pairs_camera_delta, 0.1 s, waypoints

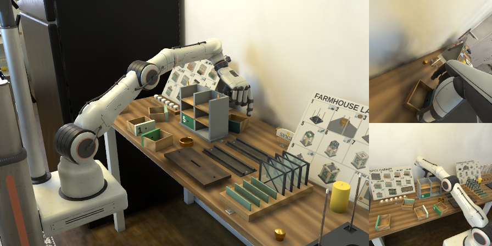R 235 -62 1677, -3 94 33, 77 23 -59, 76, tips 22 0 177, 22 133 178, 9 62 106, -14 57 94, -30 55 85. Base. Camera 694, -2 -92 -39

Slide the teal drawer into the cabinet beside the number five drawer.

position x=+0 y=+1 z=+1 rotation rx=+0.1 ry=+0.0 rz=-0.1 grip=-1 thumb thumb_x=+0 thumb_y=+0 thumb_z=+0 index index_x=+0 index_y=+0 index_z=+0 middle middle_x=+0 middle_y=+0 middle_z=+0 ring ring_x=+0 ring_y=+0 ring_z=-1 little little_x=+0 little_y=+0 little_z=+0 | base forward=+0 left=+0 turn_left=+0.0
